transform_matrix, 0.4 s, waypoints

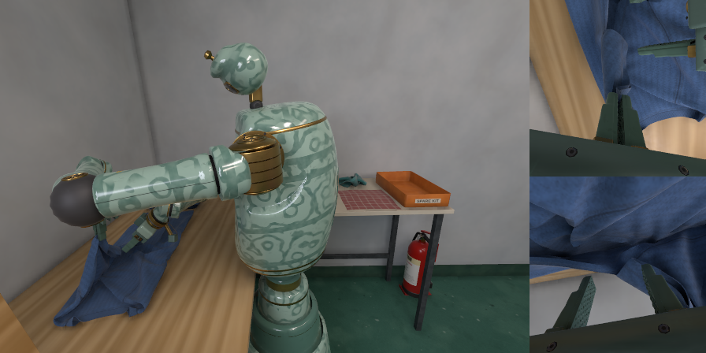R 517 -19 895, 77 -1 -64, -1 100 -3, 57. L 555 61 973, 20 -7 -98, -88 42 -21, 4. Base. Camera 34 728 1357, 2 -95 -31, -100 -1 -4
right matrix: -0.639 -0.013 0.769 0.517 -0.029 1.000 -0.007 -0.019 -0.769 -0.027 -0.639 0.895; gripper: 0.057
left matrix: -0.425 -0.883 0.197 0.555 -0.905 0.419 -0.073 0.061 -0.019 -0.210 -0.978 0.973; gripper: 0.004
base: 0.000 0.000 0.000

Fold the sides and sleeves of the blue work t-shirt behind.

right matrix: -0.609 0.108 0.785 0.522 0.061 0.994 -0.090 -0.006 -0.790 -0.007 -0.612 0.891
left matrix: -0.425 -0.883 0.197 0.555 -0.905 0.419 -0.073 0.061 -0.018 -0.209 -0.978 0.973; gripper: 0.005
